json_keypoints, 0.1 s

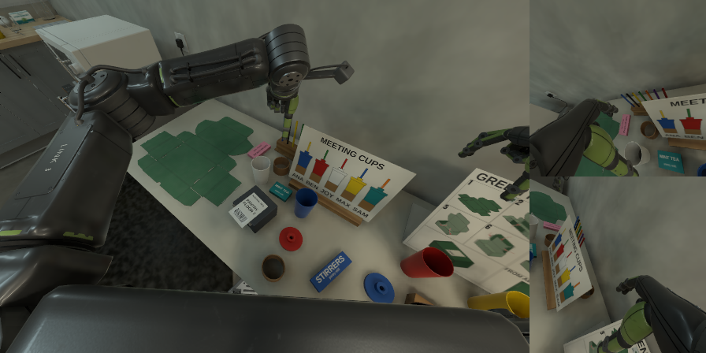R 340 -443 343, 3 -4 -100, 99 10 2, 94, tips 15 -8 124, 23 99 125, 6 103 125, -10 40 66, -21 39 60. L 514 -35 320, 0 0 -100, -100 4 0, 96, tips 15 12 123, 23 -106 124, 6 -106 125, -10 -40 66, -21 -39 60. Base. Head 3 54. Camera 95 1 631, 59 3 -81, 5 -100 0
{"right": {"points": [336.6, -438.6, 462.9, 283.2, -448.9, 341.7, 396.5, -437.3, 344.4], "thumb": [15.1, -8.3, 123.9], "index": [23.1, 98.7, 125.4], "middle": [6.0, 102.6, 125.3], "ring": [-10.0, 39.8, 66.1], "little": [-21.4, 38.8, 59.9]}, "left": {"points": [514.6, -35.5, 440.3, 456.2, -32.9, 320.5, 572.1, -37.2, 320.1], "thumb": [15.1, 12.3, 123.0], "index": [23.2, -105.6, 124.3], "middle": [5.9, -106.2, 125.3], "ring": [-10.0, -39.9, 66.1], "little": [-21.5, -39.2, 59.6]}, "base": [0.0, 0.0, 0.000], "head": [0.051, 0.941]}

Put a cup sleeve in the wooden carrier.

{"right": {"points": [356.7, -441.2, 421.0, 311.5, -462.9, 299.2, 416.8, -436.8, 303.9], "thumb": [15.1, -4.3, 123.9], "index": [23.2, 97.5, 125.3], "middle": [6.0, 97.5, 125.3], "ring": [-10.6, 40.3, 66.7], "little": [-20.9, 38.0, 60.0]}, "left": {"points": [532.3, -38.2, 393.0, 474.9, -34.4, 272.8, 590.6, -42.7, 273.3], "thumb": [15.1, 12.0, 123.1], "index": [23.1, -105.7, 124.2], "middle": [6.0, -106.2, 125.3], "ring": [-10.6, -40.4, 66.9], "little": [-21.3, -39.3, 59.6]}, "base": [-0.1, 0.1, 0.000]}
